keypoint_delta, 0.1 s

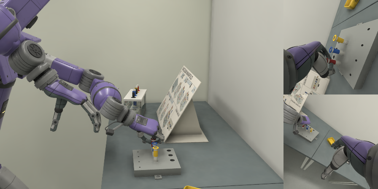R -189 297 781, 0 100 0, 100 0 6, 96, tips 15 -12 123, 21 106 124, 4 106 125, -13 107 122. L 44 481 1072, 34 84 43, -91 17 38, 4, tips 17 -31 107, 18 -58 109, 6 -43 74, -10 -40 66. Base. Camera 537, 0 26 97, 100 2 0

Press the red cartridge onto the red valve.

R500500500 L500499500504499498496501502t500499498i500501498m500500497r500500497
